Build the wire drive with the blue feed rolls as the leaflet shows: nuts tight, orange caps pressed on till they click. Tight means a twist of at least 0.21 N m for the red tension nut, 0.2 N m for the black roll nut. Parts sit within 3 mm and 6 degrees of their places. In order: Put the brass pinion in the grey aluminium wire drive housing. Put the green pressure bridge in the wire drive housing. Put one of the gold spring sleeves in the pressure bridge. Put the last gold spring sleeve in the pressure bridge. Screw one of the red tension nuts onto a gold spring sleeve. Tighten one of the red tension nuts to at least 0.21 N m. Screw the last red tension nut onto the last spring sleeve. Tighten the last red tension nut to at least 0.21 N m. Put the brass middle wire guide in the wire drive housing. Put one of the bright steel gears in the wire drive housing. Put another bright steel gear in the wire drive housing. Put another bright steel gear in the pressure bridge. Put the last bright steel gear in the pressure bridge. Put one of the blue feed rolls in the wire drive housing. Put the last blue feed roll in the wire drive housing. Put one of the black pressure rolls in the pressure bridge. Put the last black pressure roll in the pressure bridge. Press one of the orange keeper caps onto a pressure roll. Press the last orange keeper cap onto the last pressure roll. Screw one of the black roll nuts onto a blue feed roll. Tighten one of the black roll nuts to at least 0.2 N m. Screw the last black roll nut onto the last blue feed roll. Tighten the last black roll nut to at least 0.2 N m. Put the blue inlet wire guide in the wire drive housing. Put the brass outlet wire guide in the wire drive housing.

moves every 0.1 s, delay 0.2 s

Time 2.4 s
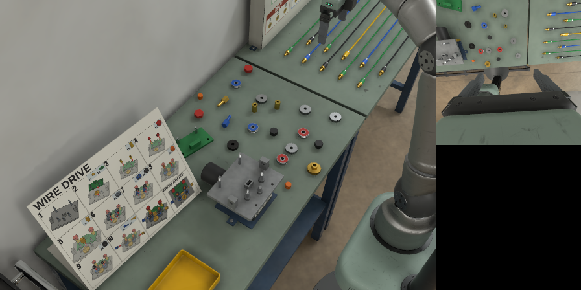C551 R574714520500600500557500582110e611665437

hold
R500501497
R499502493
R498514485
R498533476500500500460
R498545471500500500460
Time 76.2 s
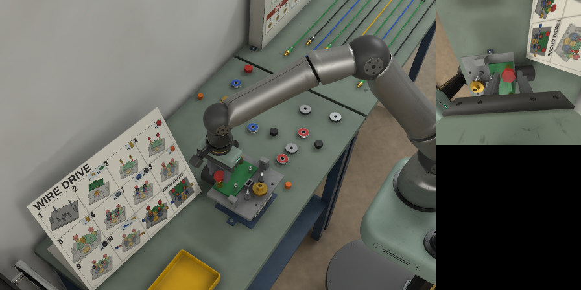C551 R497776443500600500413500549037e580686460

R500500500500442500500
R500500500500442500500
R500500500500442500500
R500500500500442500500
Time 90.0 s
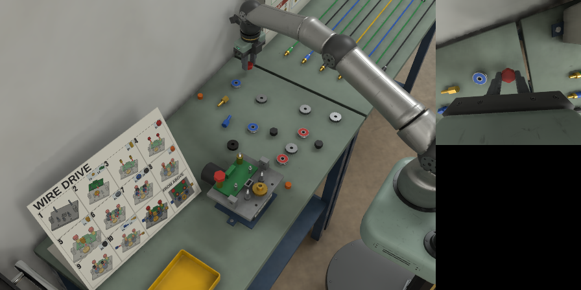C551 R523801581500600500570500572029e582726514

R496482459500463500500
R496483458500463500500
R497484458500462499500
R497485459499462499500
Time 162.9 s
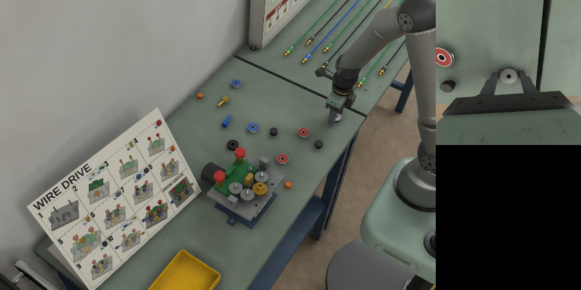C551 R594809525500600500558500581038e613673482

hold
hold
R500491499
R497480497
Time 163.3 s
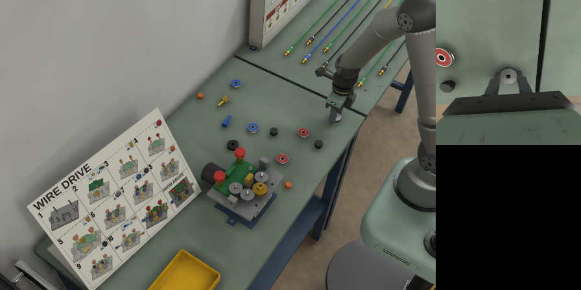C551 R594809525500600500558500581036e613673482

R487473487500501500500
R476470477500503500500
R468471468500504500500
R463473464500503500500
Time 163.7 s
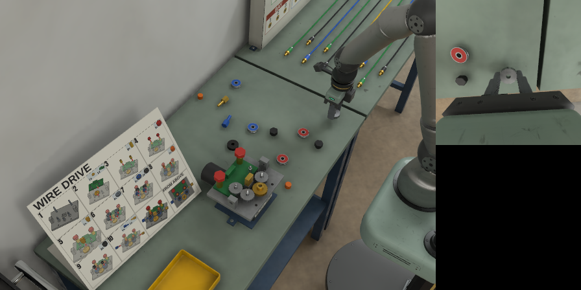C551 R590800522500600500559500580036e616670476

R461476462499503500500
R461478461499504500500
R460479461500504500500
R459480461500504500500
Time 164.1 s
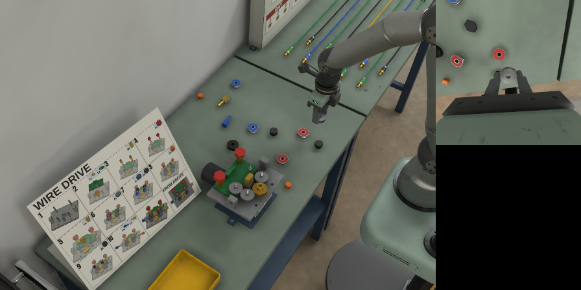C551 R573788506500600500564500577036e619665463

R459480461499504500500
R459482460499504500500
R459484460500504500500
R459484460500504501500
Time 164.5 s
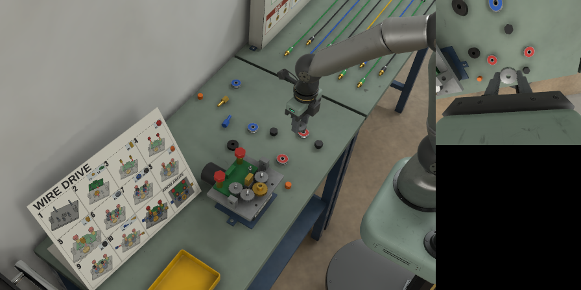C551 R555779488500600500569500573036e618665456

R459485460500504501500
R459487459499504500500
R458491459499504500500
R460494461500504500500e474511487
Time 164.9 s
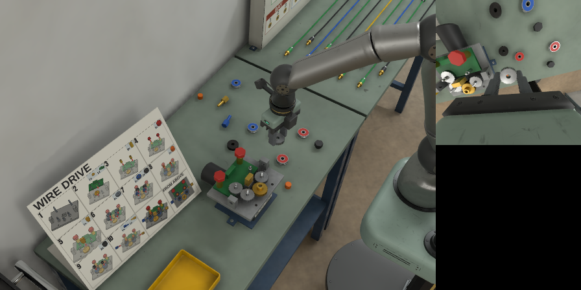C551 R536772470500600500573500568036e612666452

R468502468500503501500
R477509478500502501500
R488515490
R497518497500501500500
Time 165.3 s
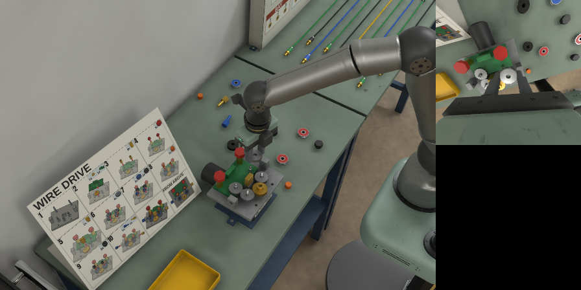C551 R521772455500600500577500564036e601671448

R501511500
hold
hold
hold
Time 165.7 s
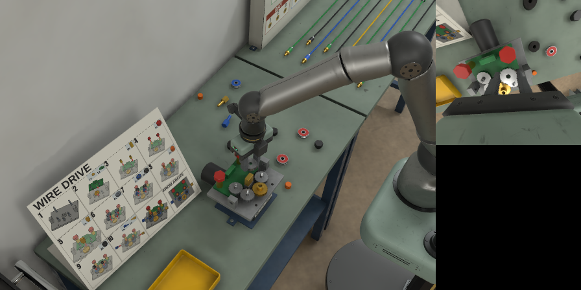C551 R519777453500600500577500563036e597673447

hold
R500500500
R500501500
R500502500
R500504501
R500505501
R500505500
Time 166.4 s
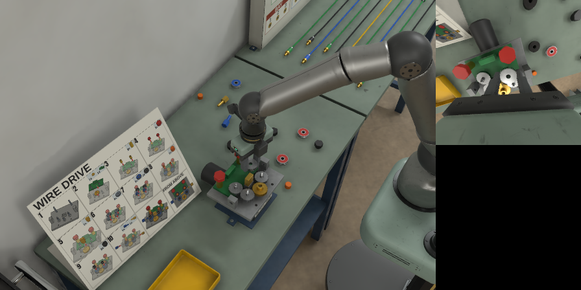C551 R519778453500600500577500563036e596673447

R500504499
R500504500
R500505500
R500505500
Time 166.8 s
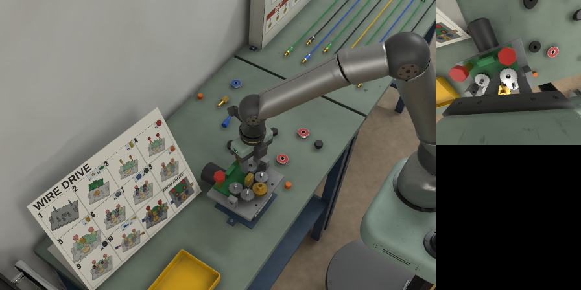C551 R519780454500600500577500563036e595674447

R500505500
R500504500
R500504500
R500505500
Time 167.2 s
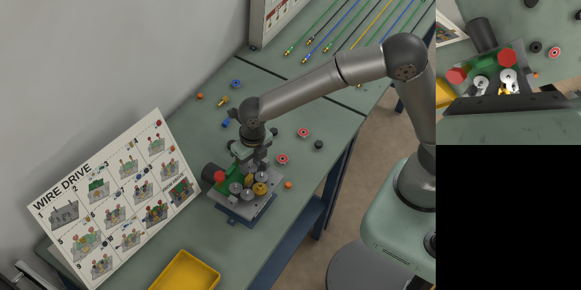C551 R519782454500600500577500563036e594674447

R500505500
R500504500
R500504500
R500505500
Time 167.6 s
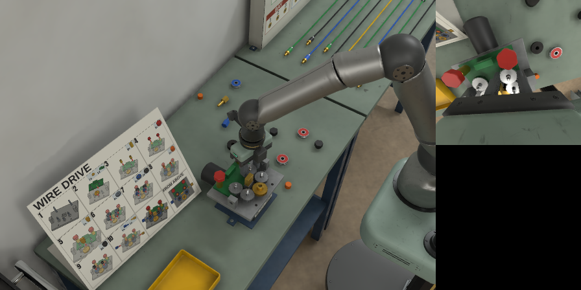C551 R519784454500600500577500563036e593675447

R500504500
hold
hold
R500501500500500500510
R500500500500500500505
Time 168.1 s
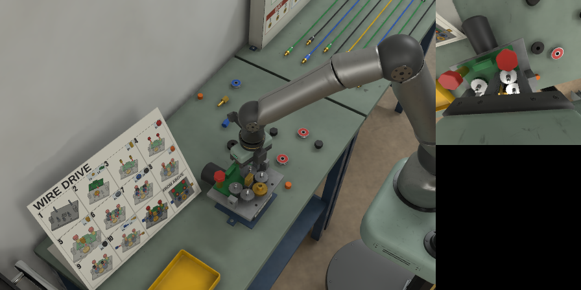C551 R519786454500600500577500563036e592675447

hold
hold
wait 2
R500488500
R500475501
